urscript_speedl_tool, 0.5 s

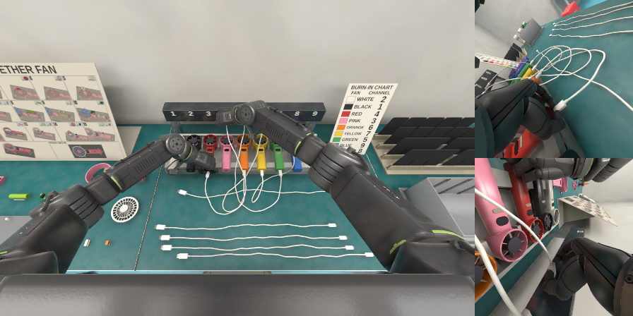R -45 552 553, -1 73 69, -100 6 -8, 7, tips 17 25 90, 15 51 92, 5 38 52, -9 36 47, -18 35 43. L -111 651 373, 2 99 12, -100 1 10, 2, tips 18 -29 91, 15 -48 91, 6 -38 52, -9 -37 47, -19 -35 42. Base. Head 0 56. Camera 695, 0 83 56, 100 0 0

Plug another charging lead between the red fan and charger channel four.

speedl(in_tool([0.001, 0.000, -0.001, 0.00, 0.00, 0.00]), a=5) # right
rq_move(210) # right
set_thumb([-0.004, -0.007, 0.000]) # right
set_index([-0.002, 0.013, 0.000]) # right
set_middle([0.000, -0.002, 0.010]) # right
set_ring([0.000, -0.003, 0.011]) # right
set_little([-0.001, -0.002, 0.007]) # right
speedl(in_tool([-0.001, 0.001, 0.000, 0.00, 0.00, 0.00]), a=5) # left
rq_move(255) # left
set_thumb([0.000, 0.000, 0.000]) # left
set_index([0.000, 0.000, 0.000]) # left
set_middle([0.000, 0.000, 0.000]) # left
set_ring([0.000, 0.000, 0.000]) # left
set_little([0.000, 0.000, 0.000]) # left
set_base([0.000, 0.000, 0.000])
set_head([0.00, 0.00])
